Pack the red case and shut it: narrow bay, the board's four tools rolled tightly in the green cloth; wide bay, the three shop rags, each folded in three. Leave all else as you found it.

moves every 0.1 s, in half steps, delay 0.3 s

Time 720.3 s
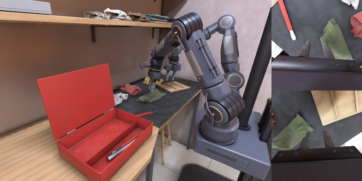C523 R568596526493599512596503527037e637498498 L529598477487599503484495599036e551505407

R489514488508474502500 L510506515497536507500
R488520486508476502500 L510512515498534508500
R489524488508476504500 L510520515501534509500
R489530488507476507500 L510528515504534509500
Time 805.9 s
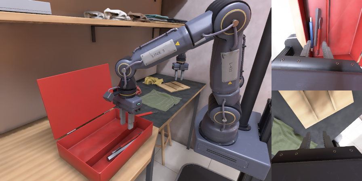C523 R588598534500600500599500510034e644498499 L495595376500600500428500570033e563498365

L489514483
L475528466500500500497
L467536457500498500500
L465534459
L468534459
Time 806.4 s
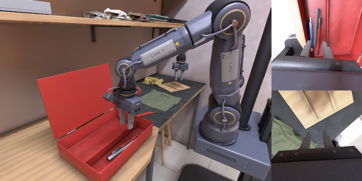C523 R588598534500600500599500510034e644498499 L495596375500600500429500570033e562499365

L468534459
L471534464
L473534467
L484532480500498500497
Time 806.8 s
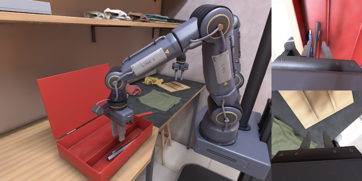C523 R588598534500600500599500510034e644498499 L487604366500600500428500569030e553502367

L494528492
L502528499
L503528501
L503528501
